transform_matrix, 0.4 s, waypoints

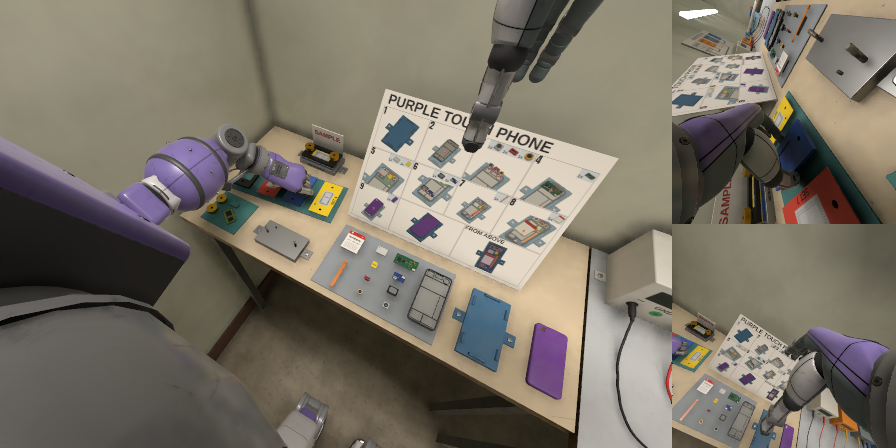R 354 32 458, 0 0 -100, 100 0 0, 96, tips 15 -12 123, 21 106 124, 4 106 125, -13 107 122. L 479 370 20, 50 6 -86, -12 99 0, 31, tips 15 -15 125, 15 -78 126, 6 -43 72, -10 -40 64. Base. Head 30 56. Camera 92 35 599, 48 28 -83, 50 -87 0
right matrix: 0.000 1.000 0.000 0.354 1.000 0.000 -0.002 0.032 -0.002 0.000 -1.000 0.458; gripper: 0.096; thumb: 0.015 -0.012 0.123; index: 0.021 0.106 0.124; middle: 0.004 0.106 0.125; ring: -0.013 0.107 0.122
left matrix: -0.856 -0.117 0.504 0.479 -0.099 0.993 0.063 0.370 -0.508 0.004 -0.861 0.020; gripper: 0.031; thumb: 0.015 -0.015 0.125; index: 0.015 -0.078 0.126; middle: 0.006 -0.043 0.072; ring: -0.010 -0.040 0.064
base: 0.000 0.000 0.000
head: 0.522 0.982

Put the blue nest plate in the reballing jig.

left matrix: -0.856 -0.117 0.504 0.479 -0.099 0.993 0.063 0.370 -0.508 0.004 -0.861 0.032; gripper: 0.015; thumb: 0.017 -0.041 0.119; index: 0.018 -0.052 0.120; middle: 0.006 -0.043 0.068; ring: -0.010 -0.040 0.061
head: 0.522 0.980
